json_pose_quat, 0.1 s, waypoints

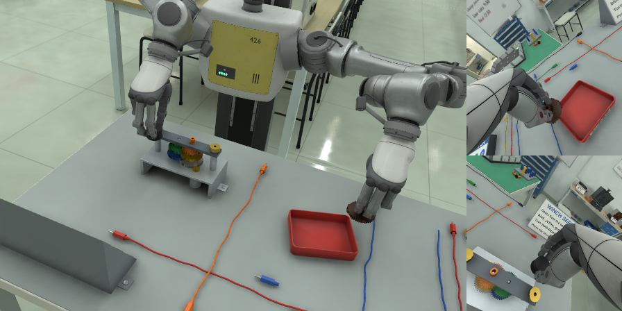R 629 -69 156, 1 0 -100, 99 -10 1, 29, tips 15 27 134, 26 71 136, 6 72 136, -11 47 60. L 673 404 128, 0 0 -100, -100 10 0, 9, tips 16 -36 134, 26 -63 136, 7 -61 136, -11 -46 63. Camera 1286 244 648, -78 -15 -61, -27 96 11
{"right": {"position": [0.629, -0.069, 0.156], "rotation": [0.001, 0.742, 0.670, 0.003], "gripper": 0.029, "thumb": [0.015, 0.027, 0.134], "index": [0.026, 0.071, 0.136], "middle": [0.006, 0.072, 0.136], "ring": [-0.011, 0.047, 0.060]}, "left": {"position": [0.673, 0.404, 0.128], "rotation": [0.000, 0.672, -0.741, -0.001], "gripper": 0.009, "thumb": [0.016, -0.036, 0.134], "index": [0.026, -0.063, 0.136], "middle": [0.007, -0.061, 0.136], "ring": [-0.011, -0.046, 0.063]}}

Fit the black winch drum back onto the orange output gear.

{"right": {"position": [0.599, -0.007, 0.165], "rotation": [0.001, 0.746, 0.666, 0.001], "gripper": 0.015, "thumb": [0.016, 0.038, 0.132], "index": [0.025, 0.066, 0.134], "middle": [0.006, 0.066, 0.133], "ring": [-0.011, 0.046, 0.060]}, "left": {"position": [0.673, 0.403, 0.128], "rotation": [0.000, 0.677, -0.736, -0.001], "gripper": 0.000, "thumb": [0.016, -0.043, 0.132], "index": [0.026, -0.059, 0.135], "middle": [0.007, -0.059, 0.135], "ring": [-0.011, -0.045, 0.064]}}
